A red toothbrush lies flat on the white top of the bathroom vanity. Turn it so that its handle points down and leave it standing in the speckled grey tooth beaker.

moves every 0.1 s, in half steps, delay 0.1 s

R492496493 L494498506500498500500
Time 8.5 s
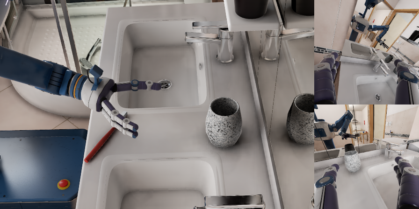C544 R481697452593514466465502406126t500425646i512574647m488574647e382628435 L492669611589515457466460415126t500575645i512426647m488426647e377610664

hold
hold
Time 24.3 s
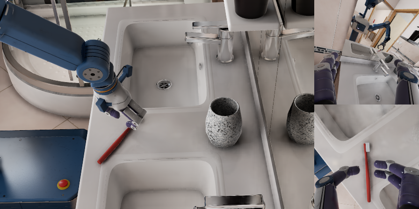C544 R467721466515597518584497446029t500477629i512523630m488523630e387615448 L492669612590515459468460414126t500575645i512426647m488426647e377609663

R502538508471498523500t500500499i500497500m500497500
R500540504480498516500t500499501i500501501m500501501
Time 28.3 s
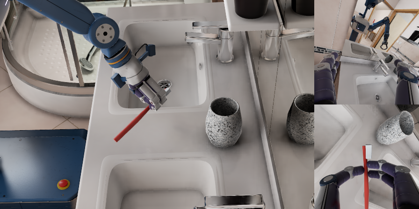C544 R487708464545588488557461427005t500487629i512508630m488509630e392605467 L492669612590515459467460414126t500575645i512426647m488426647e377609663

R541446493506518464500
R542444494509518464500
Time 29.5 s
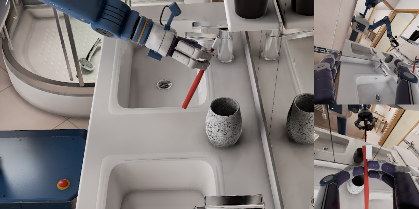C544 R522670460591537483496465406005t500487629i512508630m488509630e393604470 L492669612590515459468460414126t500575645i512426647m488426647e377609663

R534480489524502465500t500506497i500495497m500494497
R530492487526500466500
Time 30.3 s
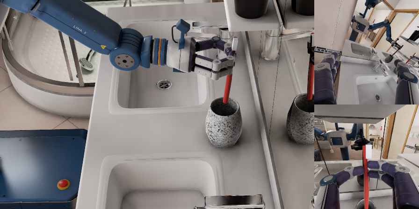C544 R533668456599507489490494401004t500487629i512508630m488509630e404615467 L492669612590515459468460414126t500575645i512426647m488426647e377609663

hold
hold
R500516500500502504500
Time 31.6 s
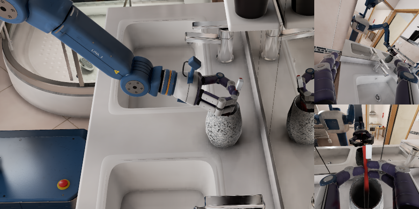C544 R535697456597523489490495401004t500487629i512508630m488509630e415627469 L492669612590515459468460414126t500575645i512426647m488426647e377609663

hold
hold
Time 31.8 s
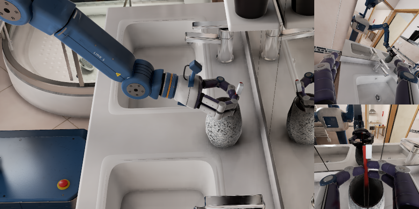C544 R535699456596524489490495401004t500487629i512508630m488509630e416628469 L492669612590515459468460414126t500575645i512426647m488426647e377609663

R492498498t500504498i500496497m500496498
R492498498t500501499i500499499m500499499
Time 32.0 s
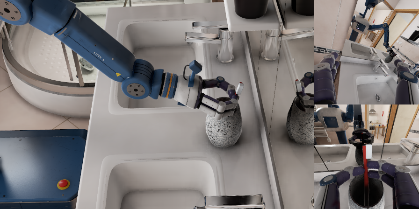C544 R535699456596524489490495401004t500487629i512508630m488509630e416628469 L492669612590515459467460414126t500575645i512426647m488426647e377609663

R491496500t500499500i500501500m500501500
R491496500t500497500i500503500m500503500
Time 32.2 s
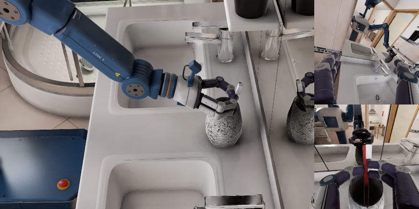C544 R535699456596524489490495401005t500487629i512508630m488509630e415628469 L492669612590515459467460414126t500575645i512426647m488426647e377609663

R489496499t500495500i500505500m500505500
R487496499t500484501i500517500m500517500
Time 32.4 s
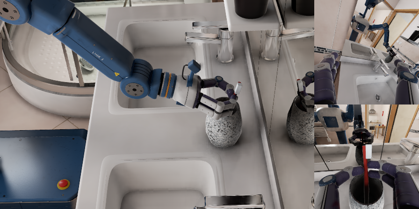C544 R534699456596524489490495401008t500485629i512510630m488511630e415628469 L492669612590515459467460414126t500575645i512426647m488426647e377609663

R469488501t500488501m500514500
R450478504t500492501i500512500
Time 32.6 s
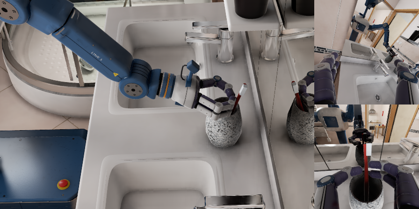C544 R533699456596524489490495401018t500480629i512515630m488516630e415627469 L492669612590515459467460414126t500575645i512426647m488426647e377609663

R426468504i500505500
R410460505
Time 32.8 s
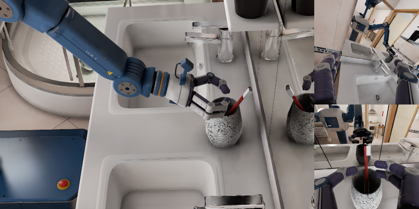C544 R529697457596524489490495401035t500473630i512525630m488525630e411624467 L492669612590515459468460414126t500575645i512426647m488426647e377609663

R401454504t500501499
R404454503
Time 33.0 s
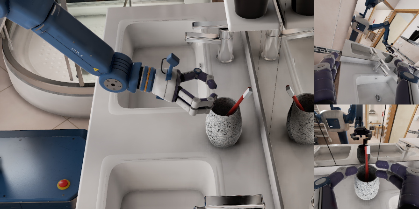C544 R523695458596524489490495401036t500472630i512526630m488526630e405619462 L492669612590515459467460414126t500575645i512426647m488426647e377609663

R418458502
R436466500
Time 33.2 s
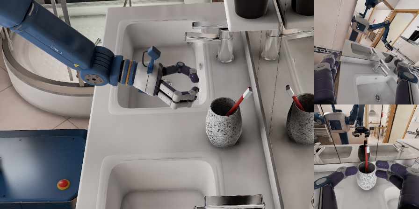C544 R511689459596524489490495401036t500473629i512526630m488526630e395615456 L492669612590515459467460414126t500575645i512426647m488426647e377609663

R460480498
hold
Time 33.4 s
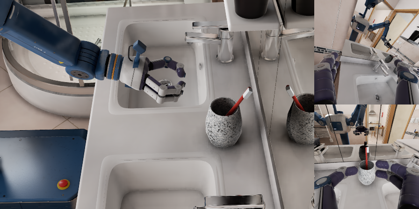C544 R504686460596524489490495401036t500473629i512526630m488526630e388614451 L492669612590515459467460414126t500575645i512426647m488426647e377609663

R493496496
hold
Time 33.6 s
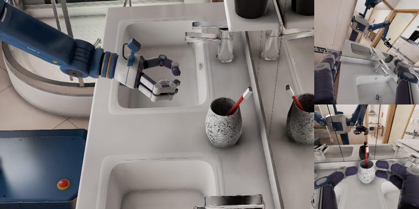C544 R502685460596524489490495401036t500473629i512526630m488526630e386614449 L492669612590515459467460414126t500575645i512426647m488426647e377609663

hold
hold
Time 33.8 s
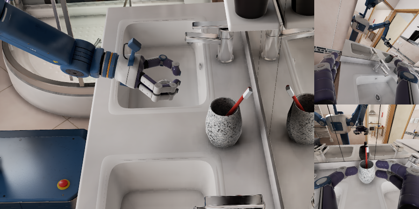C544 R503685460596524489490495401036t500473629i512526630m488526630e386614449 L492669612590515459468460414126t500575645i512426647m488426647e377609663

hold
hold
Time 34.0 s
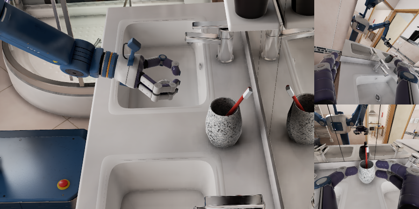C544 R503685460596524489490495401036t500473629i512526630m488526630e386614449 L492669612590515459467460414126t500575645i512426647m488426647e377609663

hold
hold
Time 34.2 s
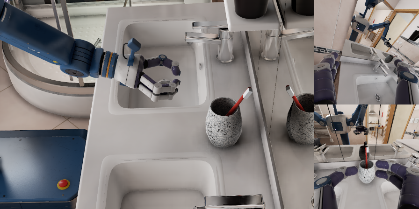C544 R503685460596524489490495401036t500473629i512526630m488526630e386614449 L492669612590515459467460414126t500575645i512426647m488426647e377609663

hold
hold
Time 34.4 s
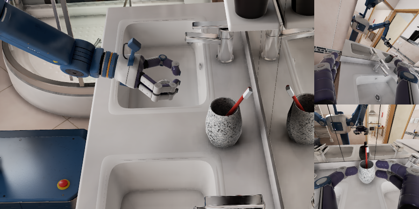C544 R503685460596524489490495401036t500473629i512526630m488526630e386614449 L492669612590515459467460414126t500575645i512426647m488426647e377609663

hold
hold
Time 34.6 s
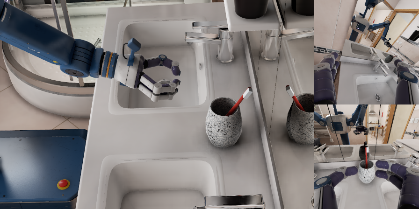C544 R503685460596524489490495401036t500473629i512526630m488526630e386614449 L492669612590515459467460414126t500575645i512426647m488426647e377609663

hold
hold
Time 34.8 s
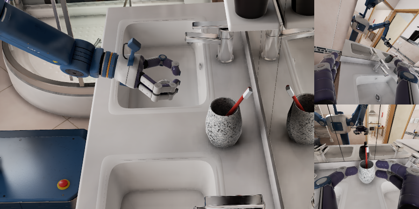C544 R503685460596524489490495401036t500473629i512526630m488526630e386614449 L492669612590515459467460414126t500575645i512426647m488426647e377609663

done
